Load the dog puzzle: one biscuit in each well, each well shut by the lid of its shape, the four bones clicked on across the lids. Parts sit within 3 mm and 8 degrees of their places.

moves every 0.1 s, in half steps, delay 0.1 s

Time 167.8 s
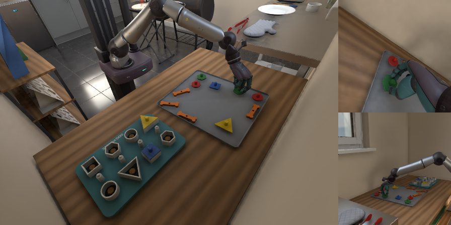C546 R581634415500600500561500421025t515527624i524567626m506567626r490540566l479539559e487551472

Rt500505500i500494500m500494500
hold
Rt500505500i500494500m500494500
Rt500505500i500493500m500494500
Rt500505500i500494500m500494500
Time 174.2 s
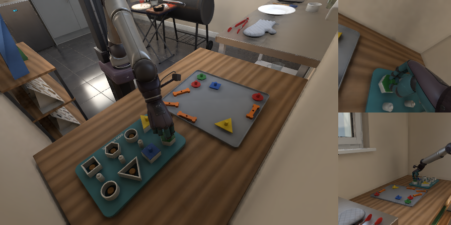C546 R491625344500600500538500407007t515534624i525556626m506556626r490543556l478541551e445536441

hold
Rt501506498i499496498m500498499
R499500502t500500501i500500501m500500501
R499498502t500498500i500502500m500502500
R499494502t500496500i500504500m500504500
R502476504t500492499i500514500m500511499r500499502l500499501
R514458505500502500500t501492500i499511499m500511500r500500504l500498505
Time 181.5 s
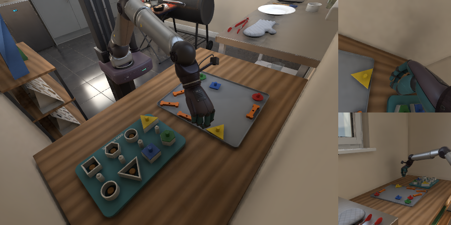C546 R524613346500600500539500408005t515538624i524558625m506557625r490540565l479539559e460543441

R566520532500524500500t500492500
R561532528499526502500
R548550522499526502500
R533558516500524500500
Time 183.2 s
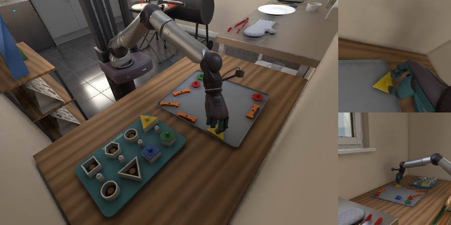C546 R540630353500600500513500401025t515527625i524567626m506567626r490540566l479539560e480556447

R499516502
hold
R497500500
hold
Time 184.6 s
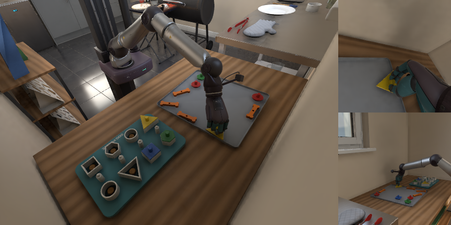C546 R541634353500600500513500401010t515532625i524558626m506556626r490540566l479539560e481558447

Ri499493499l501500497
R497488500
R496466499r500500497l501501497
R485440494500498500500i498492497m500496498
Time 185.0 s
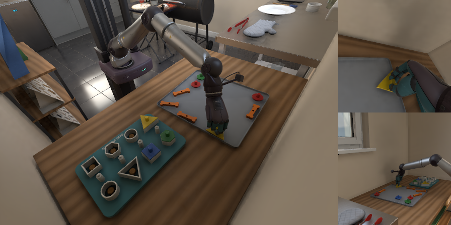C546 R541633353500600500513500401007t514534624i525557627m506556625r490540563l479539557e481558447

R467416484500496500500
R442412474501492498500r500500497l500500498
R420424461501486498500
R403446453500482500500
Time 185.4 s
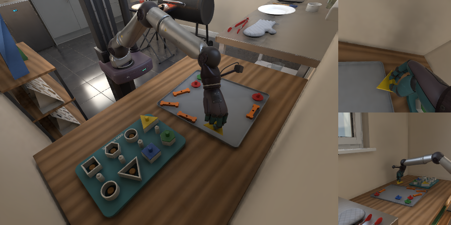C546 R538623351500600500514500401007t514534624i525556626m506556625r491540561l479540555e475552446

R394466449500480500500t503510498i497493498r499501498l500501498
R389480449500480500500
R388488447501480498500
R389494446500482500500
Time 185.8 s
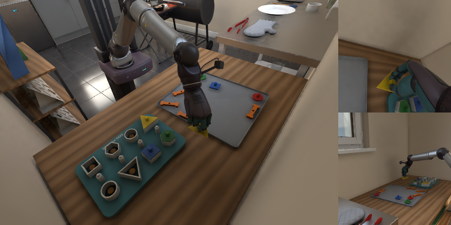C546 R519613341500600500526500404008t515534625i525557627m506556625r490541558l479540552e463545441

R389498446500482500500t502510497r500501499l500501499
R389498446500480500500
R388498447501480498500
R388498447500480497500
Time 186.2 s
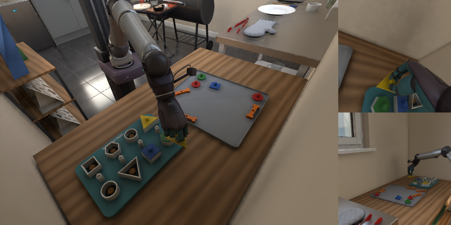C546 R501613333499600500536500407008t515534625i524557627m506556625r490541557l478541552e449543434

R388498447498482499500
R388500447500482500500
R391500447500480500500
R395504450501480498500
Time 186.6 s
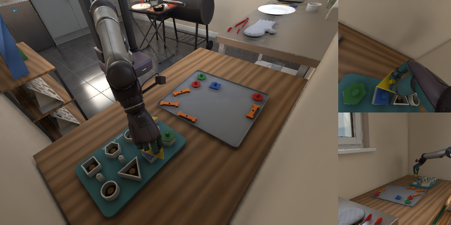C546 R479613321500600500548500412008t515534625i524557627m506556625r490542557l478542551e435545427

R406510456498480499500
R427516468498484499500
R457522482500486500500
R480524493500490500500
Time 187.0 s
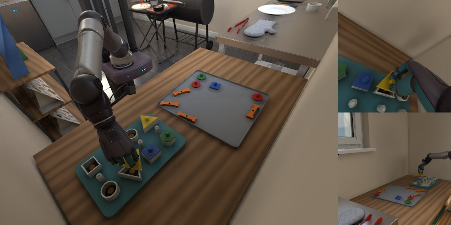C546 R462615313500600500559500419008t515534625i524557627m506556625r490542557l478542551e424552419

R496522499
R499516502
R500508503
R500504503
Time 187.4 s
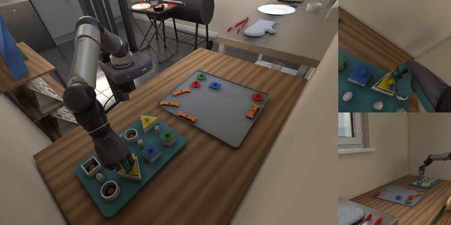C546 R460619311500600500562500422008t515534625i524557627m506556625r490542557l478542551e422555417

hold
hold
Rm500497499r500501500
hold
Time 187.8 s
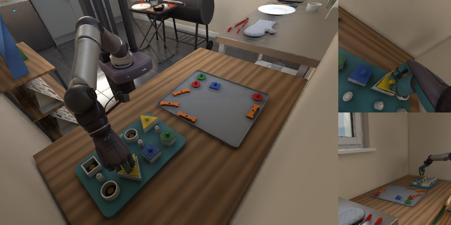C546 R460620311500600500562500422008t515534625i524557627m506556625r490542557l478542551e422555417

hold
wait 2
R502498504
hold
hold
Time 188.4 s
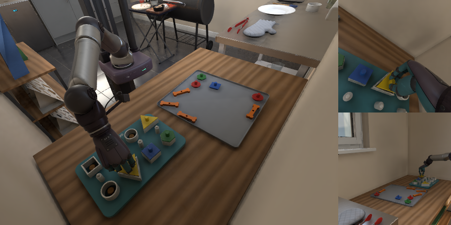C546 R460620312500600500562500422008t515534625i524557627m506556625r490542557l478542551e422555417

hold
hold
R498502503500502500500
R498506503500504500500
R499510504500506500500
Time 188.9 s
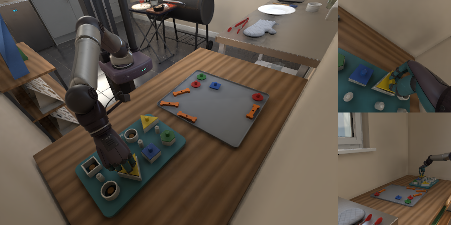C546 R460620312500600500562500421008t515534625i524557627m506556625r490542557l478542551e422555417

R499510504
R499512504500504500500
R499512502
R499512502
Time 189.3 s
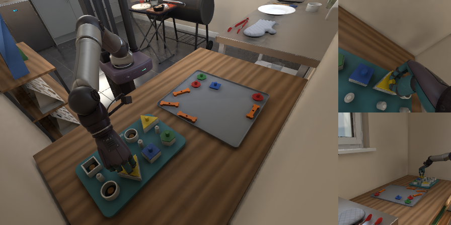C546 R460622312500600500559500419008t515534625i524557627m506556625r490542557l478542551e423554417

R500512503
R500510503
R500510503
hold
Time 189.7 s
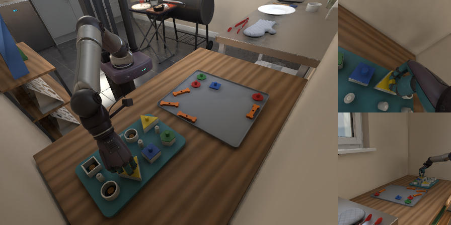C546 R460625312500600500559500419008t515534625i524557627m506556625r490542557l478542551e423555417

R499502502
hold
Rt503512496i498491497r500501499
Rt503513495m500496498
Rt502510497i498493498m500497499
Rt500503499i499498499m500499499r500499500
R500498503t500499500i500501500m500501500
R499496502t500497500i500503500m500504500
R500492503t500495500i500505500m500506500
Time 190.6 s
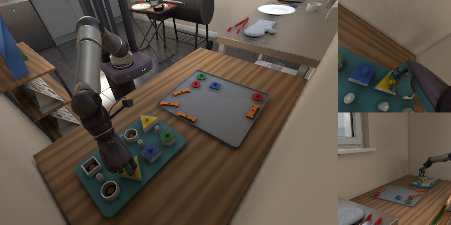C546 R460625312500600500559500419009t515533625i524558627m506557625r490542556l478542551e423555417

R503476507t500490500i500512499m500511500r500498503l500499504
R507458517t500494500i499509499m500508500r500499506l500499503
R522450545t500498500i499504499r500499505l501498506
R540454575m500501500l500500503
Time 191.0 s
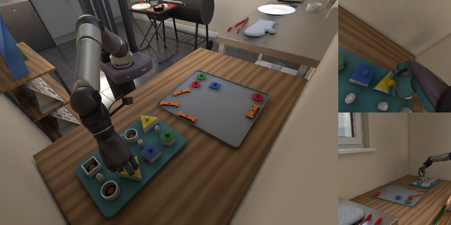C546 R460622313500600500559500419027t515525625i524568626m506566625r490541559l478541554e423553418

R557468599r500500502l500500503
R567482613500498500500i500499500r500500502l500500502
R568494619
R566498621r500500502
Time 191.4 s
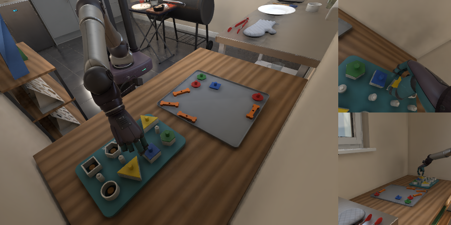C546 R469616328500600500559500419026t515526625i524567626m507567625r490541563l478540558e425540430

R566498621r500500502l500500501
R566498621
R566498621l500499501
R566498621r500500501
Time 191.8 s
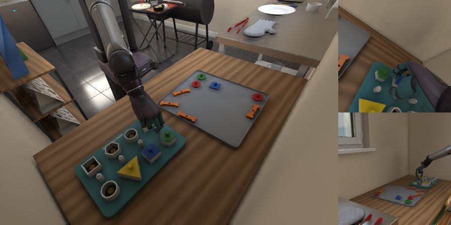C546 R481616350500600500560500420026t515526625i524567626m507567625r490540565l478540559e429530445

R568500619
R568500619
R568500619
R568498619
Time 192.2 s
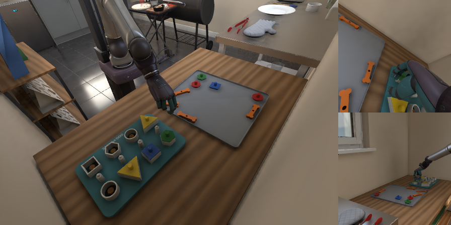C546 R493616371500600500560500420026t515526625i524567626m507567625r490540566l478539560e433523458

R566498621
R565498619
R565498619
R566498618
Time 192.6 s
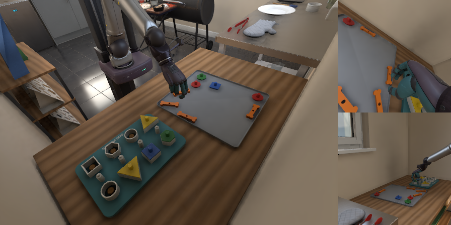C546 R504616390500600500560500420026t515526625i524567626m507567625r490540566l478539560e436520471

R566498618
R566500618
R566506618
R562516613
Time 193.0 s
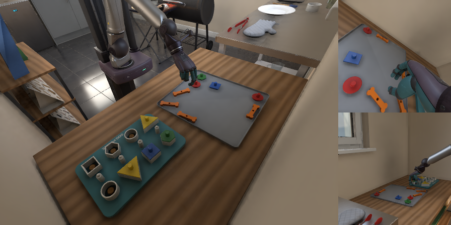C546 R516616412500600500560500420026t515526625i524567626m507567625r490540566l478539560e437519480

R552534593500498500500
R536548567
R519548538
R506538519
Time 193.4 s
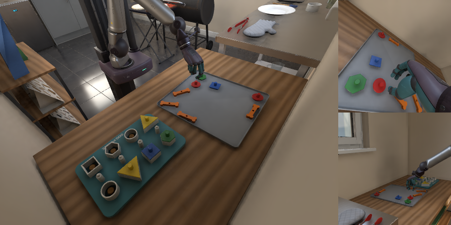C546 R528621432500600500560500420026t515526625i524567626m507567625r490540566l478539560e442520484

R499524504
R497514500
hold
hold
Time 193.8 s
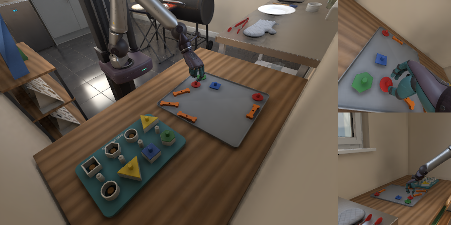C546 R529627434500600500560500420026t515526625i524567626m507567625r490540566l478539560e446521484

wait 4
R496498499
hold
hold
hold
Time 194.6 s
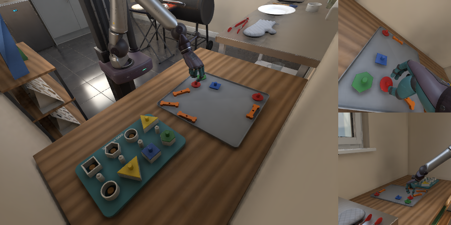C546 R528627434500600500561500420026t515526625i524567626m507567625r490540566l478539560e446521484

R498514499
R498530499
R498536499
R498530499
R496516499
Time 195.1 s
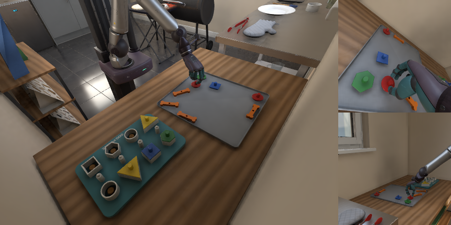C546 R529631434500600500561500420026t515526625i524567626m507567625r490540566l478539560e449522484

hold
hold
hold
Rt500506500i500494500m500495500
hold
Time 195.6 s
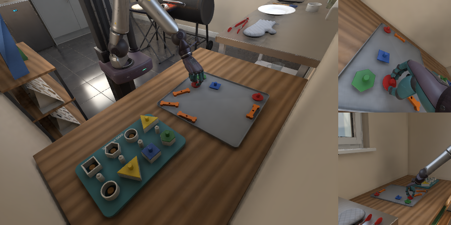C546 R528634434500600500561500420026t515526625i524567626m507567625r490540566l478539560e451523484

Rt500506500i500494500m500495500
Rt500505500i500494500m500495500
Rt500505500i500494500m500495500
Rt500501500i500498500m500495500
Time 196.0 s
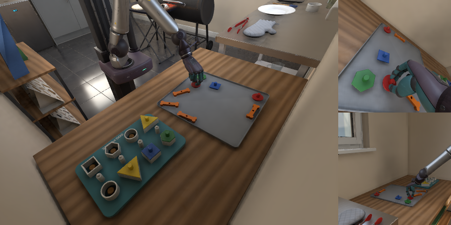C546 R528634434500600500561500420013t515533625i524560626m506562625r490540566l478539560e451523484

Rm500495500
Rm500495500
Rt501503499i500497499m500499500
Rt501508498i499495499m500499499r500500499
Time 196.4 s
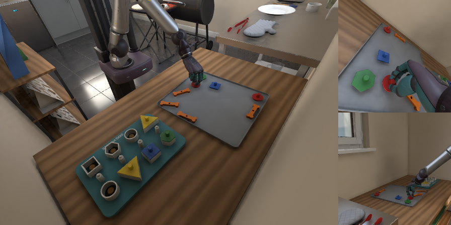C546 R529633434500600500561500420010t515532625i524559626m507556626r490540566l478539560e451523484

Rt501512497i499493498m499498498r500500497l501500497
Rm499497498
R497496500m500496498r500500497
R498478499r500500497l501501497
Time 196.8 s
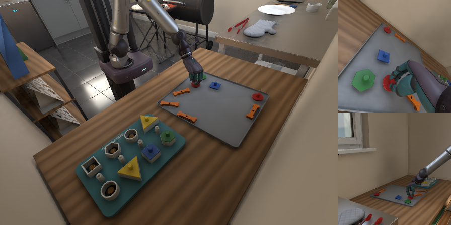C546 R528633434500600500561500420008t514534625i524558626m506556625r490540564l479539557e451523484

R493456495
R483428483r500500497
R467412467r500500497l500500498
R449416444
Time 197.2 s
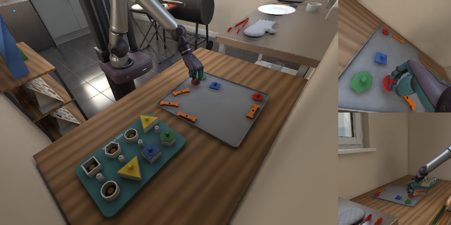C546 R528627433500600500561500420008t514535625i525558626m507556625r491540561l479540555e446521483

R433434428t502510497i498493498r499501497l500500498
R423458418l500501498
R419474413t502511497
R416486411i498492497r500501499l500501499
